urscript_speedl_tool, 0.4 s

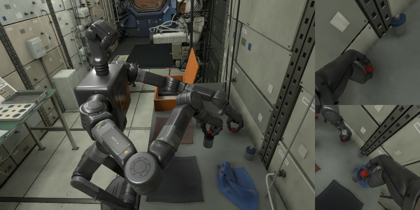R 188 565 612, 0 100 0, 99 0 17, 14, tips 15 32 124, 24 64 126, 6 58 125, -10 43 56, -22 42 51. L 401 763 849, 0 100 1, -94 0 33, 16, tips 16 -29 124, 24 -59 125, 6 -61 125, -10 -40 60, -21 -40 55. Base. Camera 797, -4 55 84, 100 7 0

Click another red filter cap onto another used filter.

speedl(in_tool([0.000, 0.000, 0.000, 0.00, 0.00, 0.00]), a=5) # right
rq_move(255) # right
set_thumb([0.000, 0.000, 0.000]) # right
set_index([0.000, 0.000, 0.000]) # right
set_middle([0.000, 0.000, 0.000]) # right
set_ring([0.000, 0.000, 0.000]) # right
set_little([0.000, 0.000, 0.000]) # right
speedl(in_tool([-0.005, 0.070, -0.144, 0.00, 0.00, 0.00]), a=5) # left
rq_move(254) # left
set_thumb([0.000, -0.009, -0.005]) # left
set_index([-0.002, 0.007, -0.002]) # left
set_middle([-0.001, 0.003, 0.000]) # left
set_ring([0.000, -0.002, -0.006]) # left
set_little([-0.001, -0.003, -0.007]) # left
set_base([0.000, 0.000, 0.000])
